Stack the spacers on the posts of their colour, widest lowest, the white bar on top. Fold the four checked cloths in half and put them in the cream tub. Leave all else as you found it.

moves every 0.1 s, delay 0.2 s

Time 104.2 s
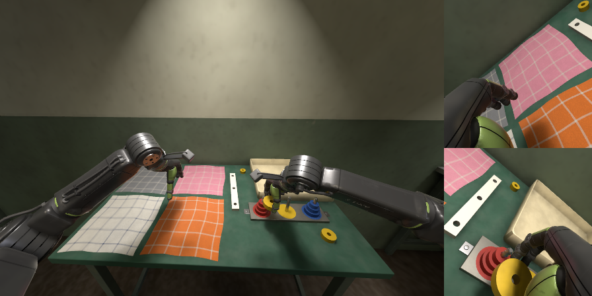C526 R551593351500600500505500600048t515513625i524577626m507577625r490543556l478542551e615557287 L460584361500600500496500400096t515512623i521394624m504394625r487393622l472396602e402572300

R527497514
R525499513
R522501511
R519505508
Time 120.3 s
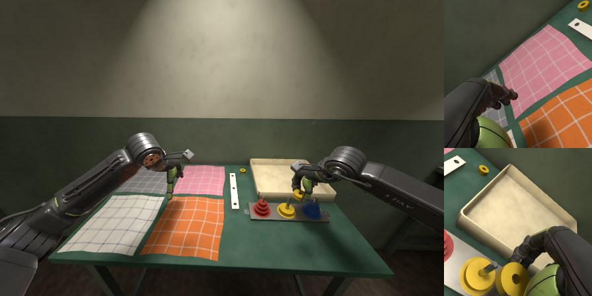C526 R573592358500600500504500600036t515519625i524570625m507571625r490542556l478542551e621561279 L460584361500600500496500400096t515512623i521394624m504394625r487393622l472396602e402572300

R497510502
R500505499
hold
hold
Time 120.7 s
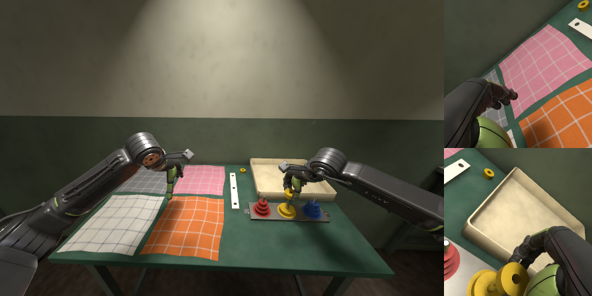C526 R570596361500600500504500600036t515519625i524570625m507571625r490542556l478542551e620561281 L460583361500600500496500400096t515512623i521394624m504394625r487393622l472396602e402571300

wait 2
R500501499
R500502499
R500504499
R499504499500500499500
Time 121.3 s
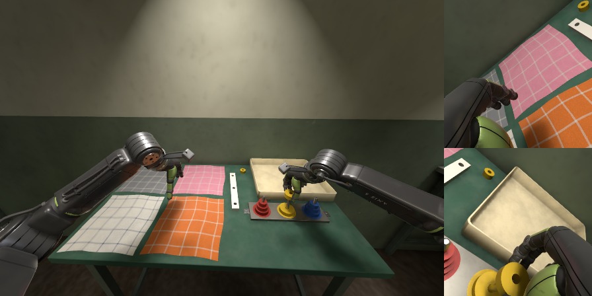C526 R570597361500600500504500600036t515519625i524570625m507571625r490542556l478542551e620561281 L460583361500600500496500400096t515512623i521394624m504394625r487393622l472396602e402571300

R499504499
R499504499
R500504499
R500504499
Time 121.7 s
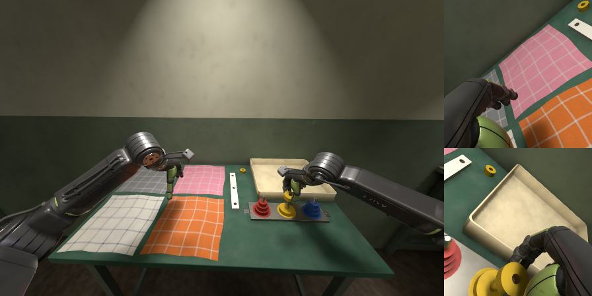C526 R570599361501600500504500600036t515519625i524570625m507571625r490542556l478542551e620562281 L460583361500600500496500400096t515512623i521394624m504394625r487393622l472396602e402571300

R500504499
R500505499t503522495r500501499
R500505499
R499504499
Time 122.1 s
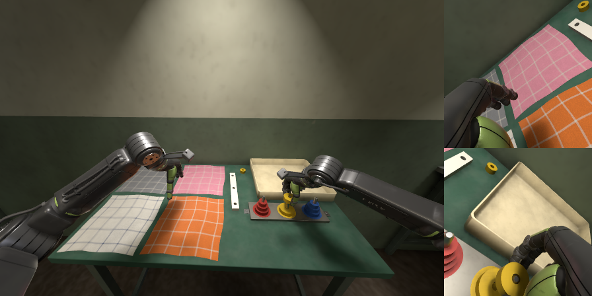C526 R570601361501600500504500600036t515519625i524570625m507571625r490542556l478542551e620563281 L460583361500600500496500400096t515512623i521394624m504394625r487393622l472396602e402571300

R499504499
R499504499
R500505499
R500505499
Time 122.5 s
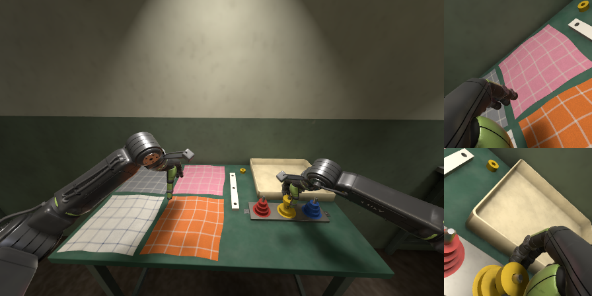C526 R570604361501600500504500600036t516519625i524570625m507570625r490543556l478542551e620564280 L460583361500600500496500400096t515512623i521394624m504394625r487393622l472396602e402571300

R499504499
R499504499
R500504499
R500505499
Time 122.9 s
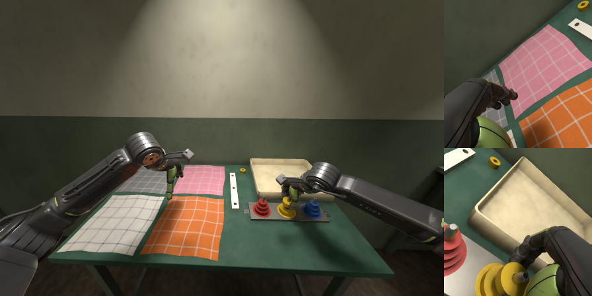C526 R570606361501600500504500600036t516519625i524570625m507570625r490543556l478542551e620565280 L460583361500600500496500400096t515512623i521394624m504394625r487393622l472396602e402571300

R500505499
R499504499
R499504499
R499504499
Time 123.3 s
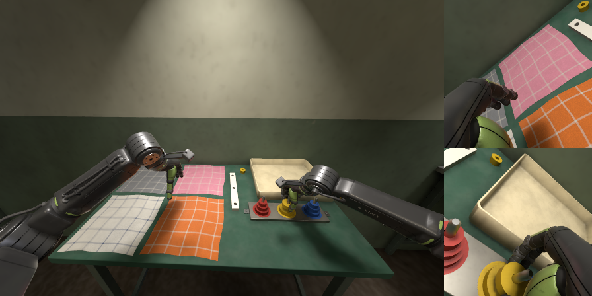C526 R570609361501600500504500600036t516519625i524570625m507570625r490543556l478542551e620566280 L460583361500600500496500400096t515512623i521394624m504394625r487393622l472396602e402571300

R500504499
R500504499
R500504499
hold
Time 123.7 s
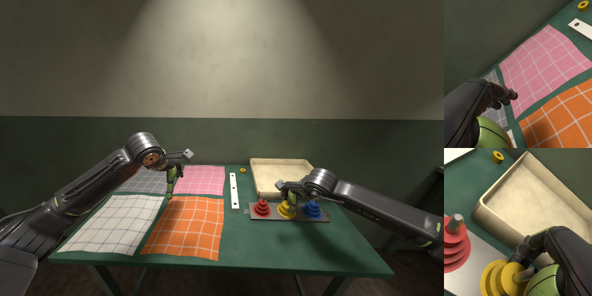C526 R570611361501600500504500600036t516519625i524570625m507570625r490543556l478542551e620567280 L460583361500600500496500400096t515512623i521394624m504394625r487393622l472396602e402571300

R500499499
hold
hold
hold
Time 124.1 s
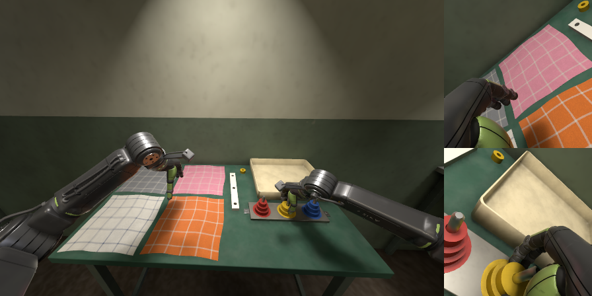C526 R570611362501600500504500600036t516519625i524570625m507570625r490543556l478542551e620567280 L460583361500600500496500400096t515512623i521394624m504394625r487393622l472396602e402571300

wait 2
Rt501519496i498491498m499491498
Rt500508499i499496499m500496499
Rt500499500i500501500m500501500
Rt500497500i501503500m500503500
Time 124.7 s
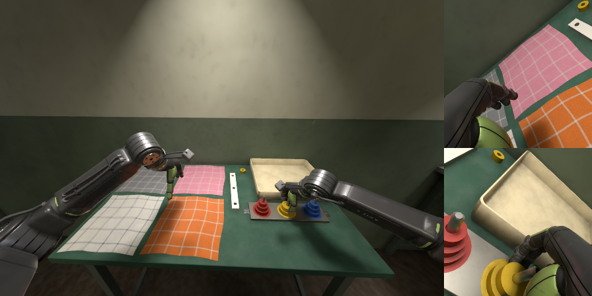C526 R570611361501600500504500600037t516519625i524570625m506570625r490543556l478542551e620567280 L460583361500600500496500400096t515512623i521394624m504394625r487393622l472396602e402571300

Rt500496500i500504500m500505500
R499499499t500492500i500511500m500511500r500500503l500499503
Rt499494500i499509500m500512500r500499503
Rt499497500m500510500r500498507l501498506
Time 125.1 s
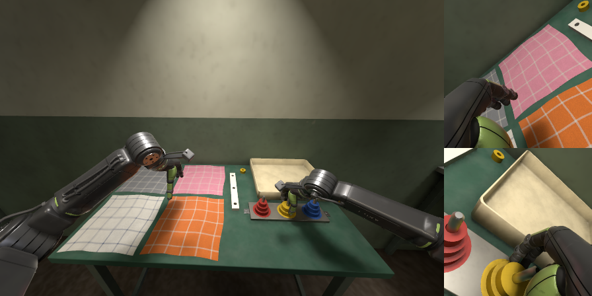C526 R570611361501600500504500600047t516514625i524576625m506576625r490543556l478541551e620567280 L460583361500600500496500400096t515512623i521394624m504394625r487393622l472396602e402571300

Rt499501500m500502500r500499504l501499503
Rm500498500l500500502
Rr500500502l500500502
R500493499
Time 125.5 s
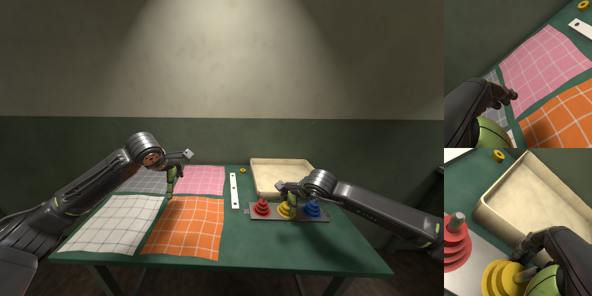C526 R570612361501600500504500600056t515511625i524582625m506583625r490541562l478540556e620567280 L460583361500600500496500400096t515512623i521394624m504394625r487393622l472396602e402571300

R500487499r500500502
R500480499500500501500r500500502l500500502
R500476499
R500474499
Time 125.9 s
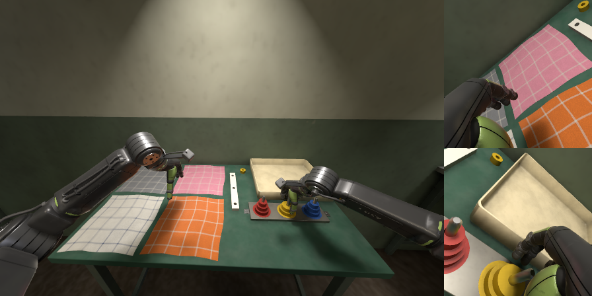C526 R570607361500600500504500600055t515512625i524582625m506582625r490541564l478540558e620565280 L460583361500600500496500400096t515512623i521394624m504394625r487393622l472396602e402571300

R500474499r500499501l501499501
R500477500
R499481499
R500488499
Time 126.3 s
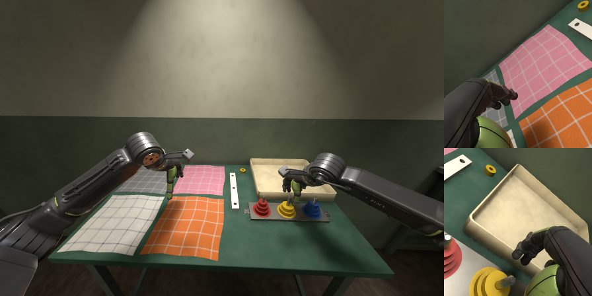C526 R570597361500600500504500600055t515512625i524582625m506582625r490540566l479539560e620561281 L460583361500600500496500400096t515512623i521394624m504394625r487393622l472396602e402571300

R500495499
hold
hold
B502501500
B510503500
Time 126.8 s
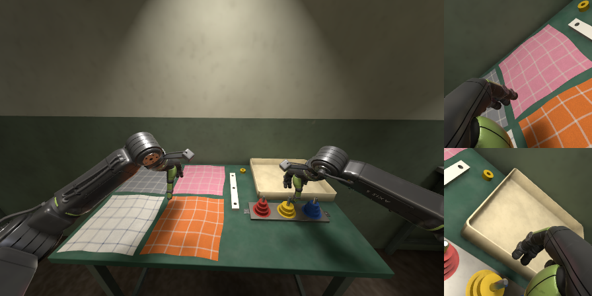C526 R570594361500600500504500600055t515512625i524582625m506582625r490540566l479539560e620560281 L460583361500600500496500400096t515512623i521394624m504394625r487393622l472396602e402571300

B522506500
B535510500
B544513500
B549515499
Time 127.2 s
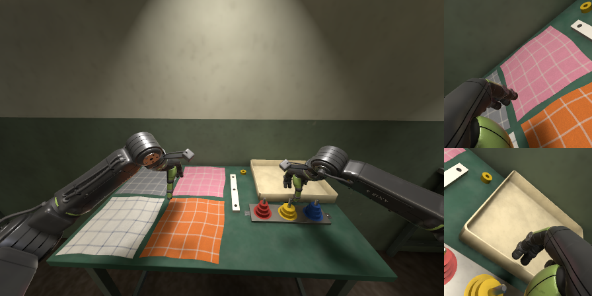C525 R570593362500600500504500600055t515512625i524582625m506582625r490540566l479539560e619561286 L460583362500600501496501400096t515512623i521394624m504394625r487393622l472396602e401572305

B550515499
B548514500
B541512500
B530509500
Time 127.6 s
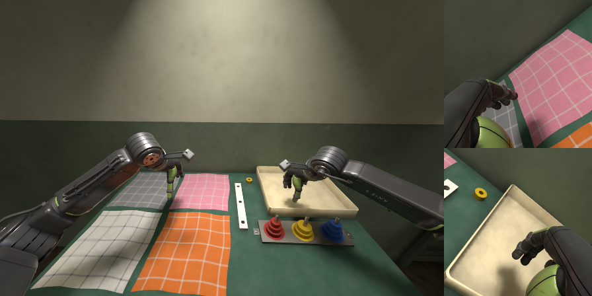C526 R570594361500600500504500600055t515512625i524582625m506582625r490540566l479539560e619560283 L460584361500600500496500400096t515512623i521394624m504394625r487393622l472396602e401571302

B518505500
hold
hold
hold
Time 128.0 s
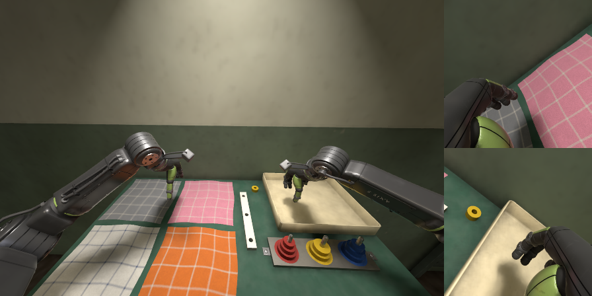C526 R570594360500600500504500600055t515512625i524582625m506582625r490540566l479539560e621560279 L460584360500600500496500400096t515512623i521394624m504394625r487393622l472396602e402571299

hold
hold
hold
hold
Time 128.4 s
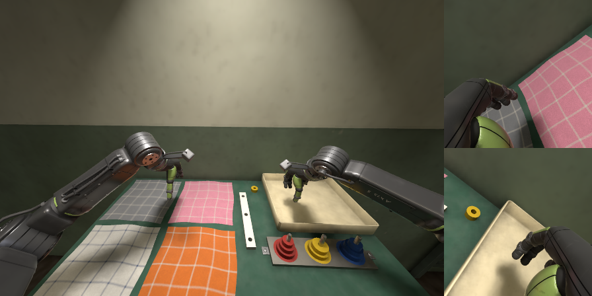C526 R570594361500600500504500600055t515512625i524582625m506582625r490540566l479539560e620560282 L460583361500600500496500400096t515512623i521394624m504394625r487393622l472396602e402571301

hold
hold
hold
R495499505500499500500t500504500i500495500m500495500
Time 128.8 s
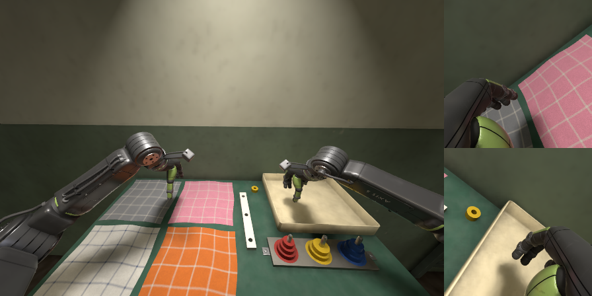C526 R570594361500600500504500600055t515512625i524582625m506582625r490540566l479539560e620560281 L460583361500600500496500400096t515512623i521394624m504394625r487393622l472396602e402571300

R490499512500497500500
R485499517500496500500t500504500i500495500m500495500
R482499521500496500500t500501500i500499500m500499500
R479499524501495500500t500506499i500497500m500497499r500500499l500501499
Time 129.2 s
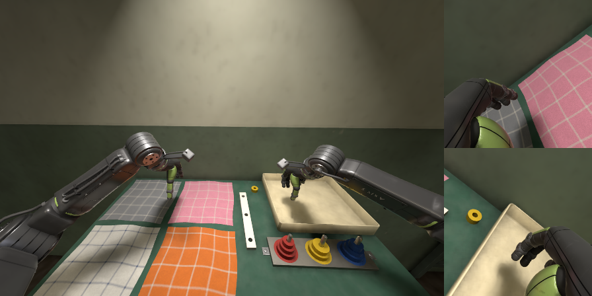C526 R567594365500600499502501600048t515515625i524578625m506578625r490540566l479539560e616560285 L460583361500600500496500400096t515512623i521394624m504394625r487393622l472396602e402571300

R478499526501494500500t500502500i500499500m500499500r500501500
R476500528500494500500t500507499i500496500m500496500r500500499
R475500530500494500500t500499500i500501500m500500501r500500501
R475501530501494500500i500501500m500501500l500500501
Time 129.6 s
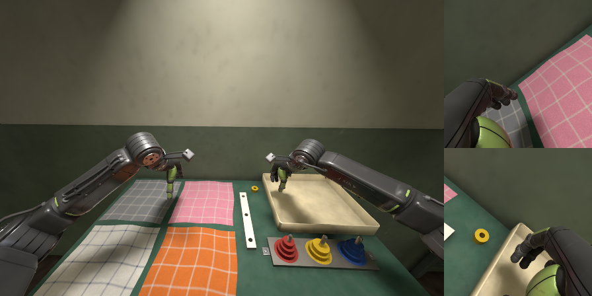C526 R559594376499600499494501600042t515519624i524575625m506575625r490540566l479539559e606560295 L460583361500600500496500400096t515512623i521394624m504394625r487393622l472396602e402571300

R476503529501494499500
R479511525501494499500
R484519520501494500500
R491526511501494501500
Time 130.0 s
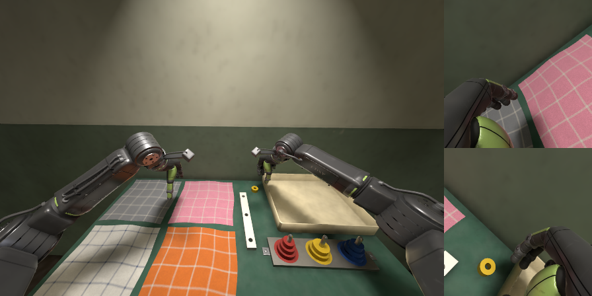C526 R548596389500600499484501599043t515518624i524576625m506576625r490540566l478539560e592560304 L460583361500600500496500400096t515512623i521394624m504394625r487393622l472396602e402571300

R496527504501495500500
R500523500501497500500
R500517499501497500500
R501509499
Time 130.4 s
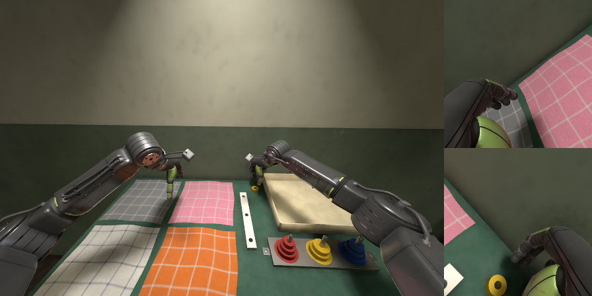C526 R544607394500600499476501597043t515518624i524576625m506576625r490540566l478539560e588565305 L460583361500600500496500400096t515512623i521394624m504394625r487393622l472396602e402571300

hold
hold
R500499499
hold
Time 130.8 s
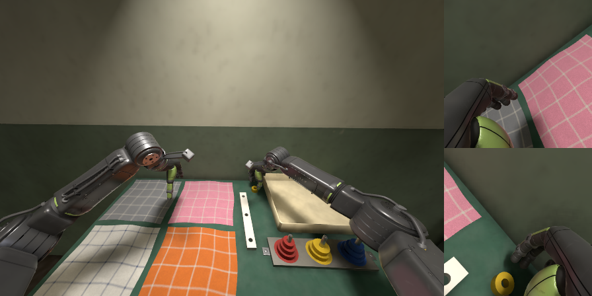C526 R545610394500600500474500597043t515518624i524576625m506576625r490540566l478539560e588567305 L460583361500600500496500400096t515512623i521394624m504394625r487393622l472396602e402571300

R500501499
R501504499
R501505499
R501504499500500501500
R501504499
R501504499
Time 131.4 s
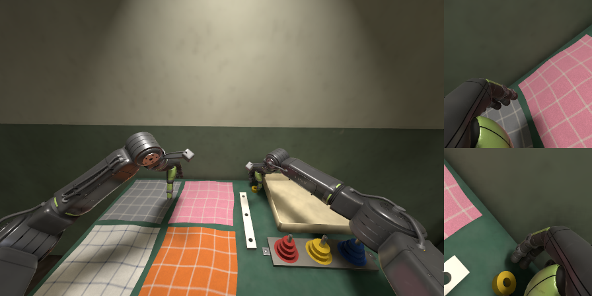C526 R545612394500600500474500597043t515518624i524576625m506576625r490540566l478539560e588568304 L460583361500600500496500400096t515512623i521394624m504394625r487393622l472396602e402571300

R500505499
R500505499
R500505499
R500504499
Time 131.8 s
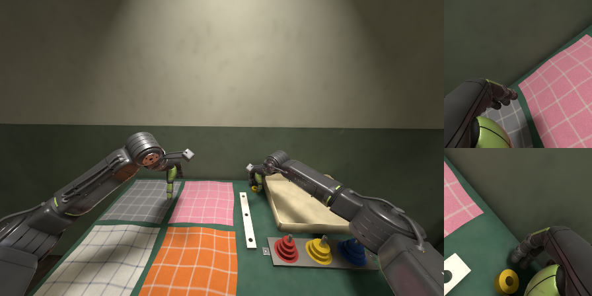C526 R545615394499600500474500597043t515518624i524576625m506576625r490540566l478539560e588569304 L460583361500600500496500400096t515512623i521394624m504394625r487393622l472396602e402571300

R500504498
R500504498
R501505499
R501505499
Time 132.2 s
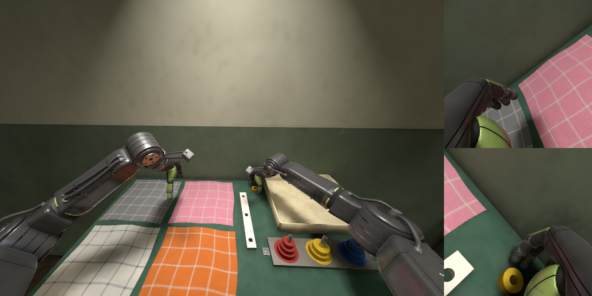C526 R545617394500600500474500597043t515518624i524576625m506576625r490540566l478539560e588570304 L460583361500600500496500400096t515512623i521394624m504394625r487393622l472396602e402571300

R500503499
R500499499
hold
hold
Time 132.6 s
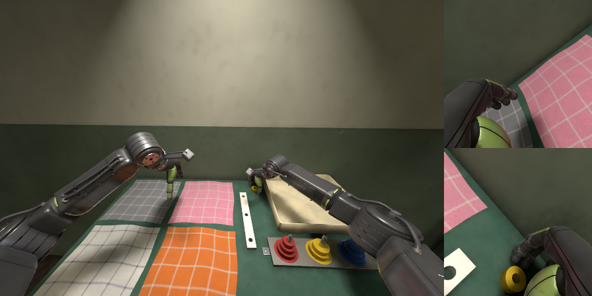C526 R545618395500600500474500597043t515518624i524576625m506576625r490540566l478539560e588571304 L460583361500600500496500400096t515512623i521394624m504394625r487393622l472396602e402571300

hold
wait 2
Rt500505500i500495500m500496500
hold
Ri500495500m500496500
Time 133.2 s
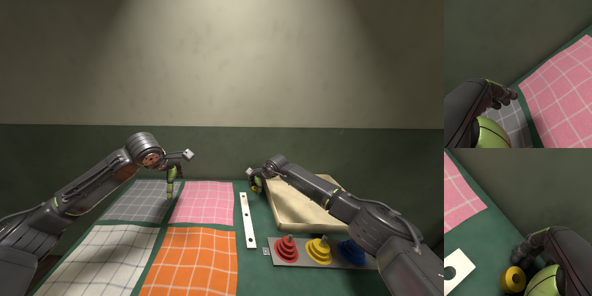C526 R545618394500600500474500597043t515518624i524576625m506576625r490540566l478539560e588570304 L460583361500600500496500400096t515512623i521394624m504394625r487393622l472396602e402571300

Rt500504500i500495500m500496500
Rt500504500i500495500m500496500
Rt500505500i500495500m500496500
R500499499t500505500i500495500m500496500
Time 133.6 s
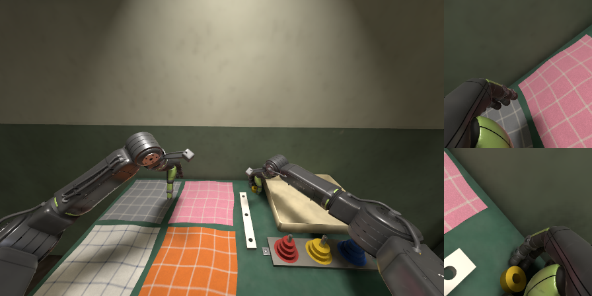C526 R545618394500600500474500597033t515521624i524569625m506570625r490540566l478539560e588570304 L460583361500600500496500400096t515512623i521394624m504394625r487393622l472396602e402571300

Rt500505500i500495500m500496500
Rt500501500i500500499m500496501
Ri500501499m500495500
Rt501509498i499495499m500498499r500500499l500500499
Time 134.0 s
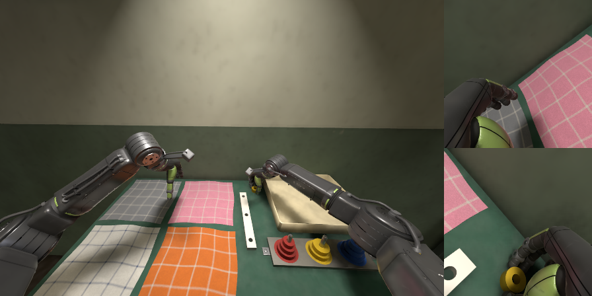C526 R545618394500600500474500597027t515523625i524565626m506566625r490540566l478539560e588570304 L460583361500600500496500400096t515512623i521394624m504394625r487393622l472396602e402571300

Rt502518496i499491499m500495497r500500497l500500497
Rt501518495i499491498l501500497
Rt501517496r500500497
Rm500494498r500500497l501501498
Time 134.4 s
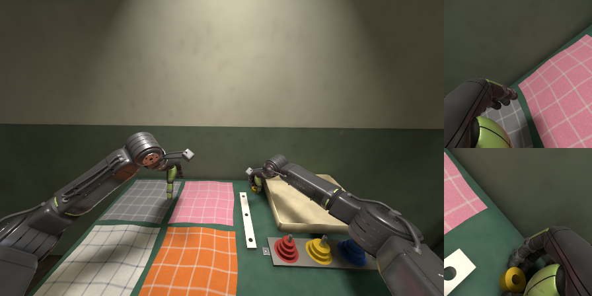C526 R545618394500600500474500597025t515525625i524565626m506565625r490540565l478540558e588570304 L460583361500600500496500400096t515512623i521394624m504394625r487393622l472396602e402571300

Rt502516496l501500498
Ri498491498r500500497l500500498
Rt502517496r500500497l500500498
Rm499493497l500500498
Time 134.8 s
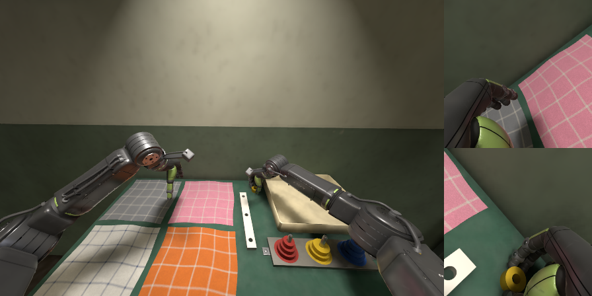C526 R545618394500600500474500597024t515525624i524565625m507565625r490540561l479540555e588570304 L460583361500600500496500400096t515512623i521394624m504394625r487393622l472396602e402571300

Ri499490497r500501497l500501498
Rt502518495l500501498
R501499499l500501498
Rt502519495i498490497r500501499
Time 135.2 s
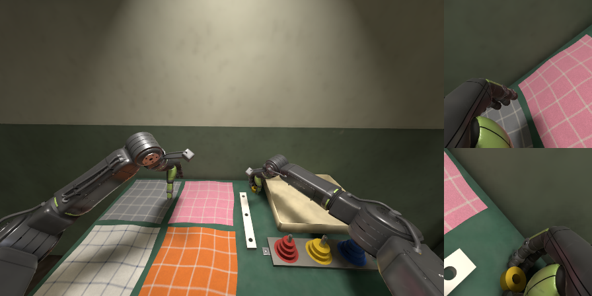C526 R545618394499600500474500597024t515525624i524564626m506565625r490541558l479541552e588570304 L460583361500600500496500400096t515512623i521394624m504394625r487393622l472396602e402571300

R501499499m500493497l500501499
Rt502519495m500492497r499501499
Ri498489497r499501499
Rt502520494
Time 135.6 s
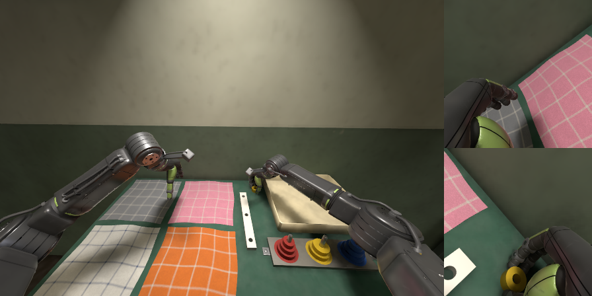C526 R545618394500600500474500597024t515526624i524564625m506565625r490542556l478542551e588570304 L460583361500600500496500400096t515512623i521394624m504394625r487393622l472396602e402571300

R501494499500501500500r500501499
R501489499t502521494
R500483499500501500500
R500480498500502500500
R500477498
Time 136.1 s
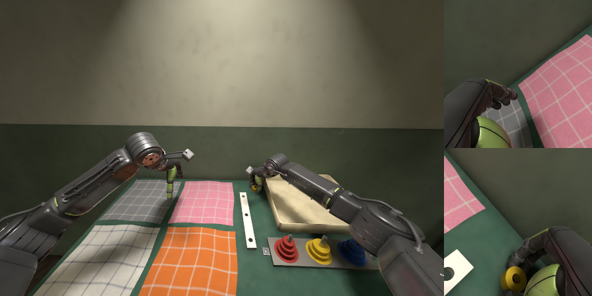C526 R545616394499600500475500597024t515526624i524565626m506565625r490543556l478542551e589569304 L460583361500600500496500400096t515512623i521394624m504394625r487393622l472396602e402571300

R501475498500502500500
R503474493500503500500t502520494i498488496
R506476487
R510482480500502499500
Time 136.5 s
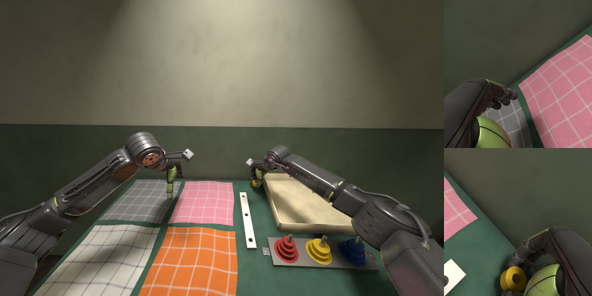C526 R545606394499600500478500598024t515526624i524565626m506565625r490543556l478542551e590564304 L460583361500600500496500400096t515512623i521394624m504394625r487393622l472396602e402571300

R513488474500503500500
R515491470500503500500
R516493468500503500500
R516494467500503500500
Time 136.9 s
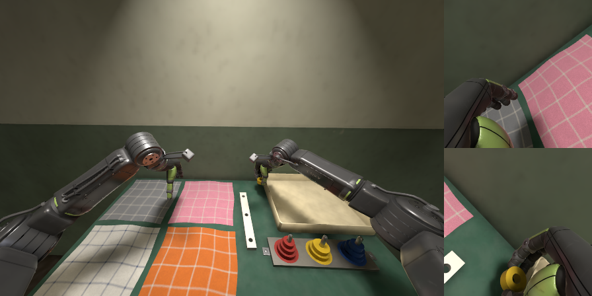C526 R550599385500600500482500598024t515526624i524564626m506565625r490543556l478542551e601562299 L460583361500600500496500400096t515512623i521394624m504394625r487393622l472396602e402571300

R515494467499503500500
R515493467499503500500
R516493466499503500500
R517493465499503500500
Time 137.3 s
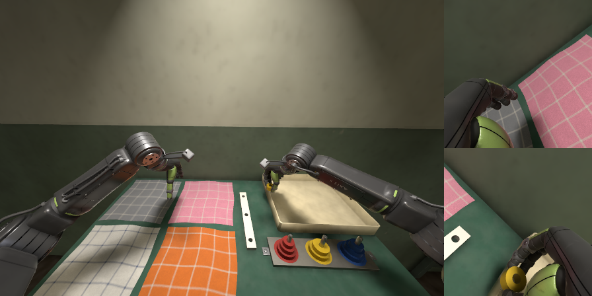C526 R556597371500600501487499599024t515526624i524564626m506565625r490543556l478542551e612561290 L460583361500600500496500400096t515512623i521394624m504394625r487393622l472396602e402571300

R516493466500503500500
R516493466500503500500
R516493467499503500500
R515494467499503500500
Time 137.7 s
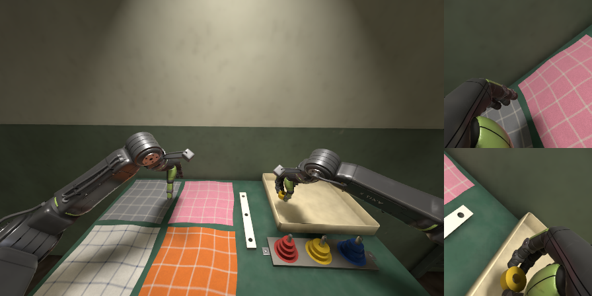C526 R563594356500600501492499600024t515526624i524564626m506565625r490543556l478542551e622560279 L460583361500600500496500400096t515512623i521394624m504394625r487393622l472396602e402571300

R514494468499503500500
R514495469499503500500
R514496470500503500500
R513497472500503500500
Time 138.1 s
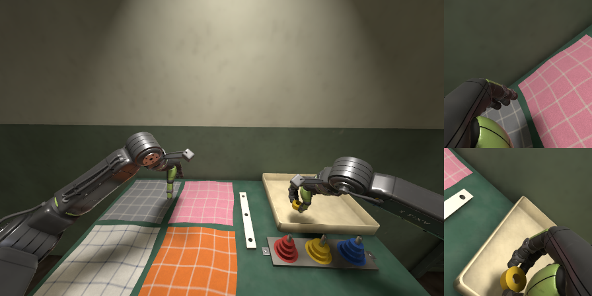C526 R570592342500600500497500600024t515526624i524564626m506565625r490543556l478542551e629559267 L460583361500600500496500400096t515512623i521394624m504394625r487393622l472396602e402571300

R513498473499502500500
R512499475499502500500
R510499477499502500500
R508502480500502500500
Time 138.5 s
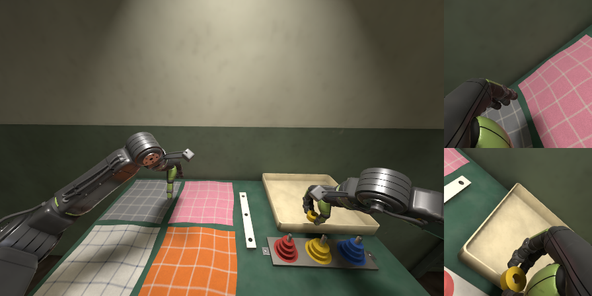C526 R575591330500600500501500600024t515526624i524564626m506565625r490543556l478542551e633558256 L460583361500600500496500400096t515512623i521394624m504394625r487393622l472396602e402571301

R507506484500502500500t501520495i498487496
R504509490
R501510495499501500500
R500507498
